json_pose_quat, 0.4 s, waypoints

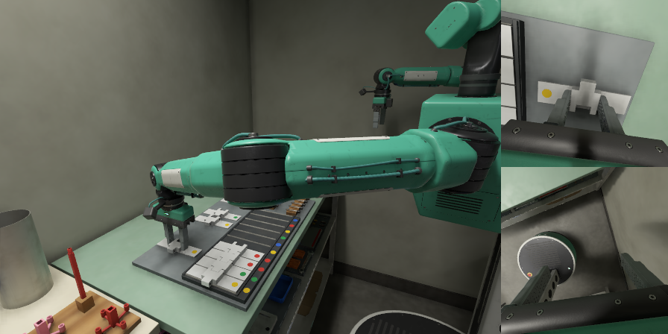R 361 -450 267, 0 0 -100, 0 -100 0, 110. L 662 496 34, 1 0 -100, 98 18 1, 41. Base. Camera 84 869 465, 59 -75 -30, -79 -61 -4
{"right": {"position": [0.361, -0.450, 0.267], "rotation": [0.001, -1.000, 0.000, 0.001], "gripper": 0.110}, "left": {"position": [0.662, 0.496, 0.034], "rotation": [0.001, 0.642, 0.767, 0.004], "gripper": 0.041}, "base": [0.000, 0.000, 0.000]}

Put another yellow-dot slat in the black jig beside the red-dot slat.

{"right": {"position": [0.360, -0.450, 0.267]}, "left": {"position": [0.624, 0.469, 0.067], "gripper": 0.031}}
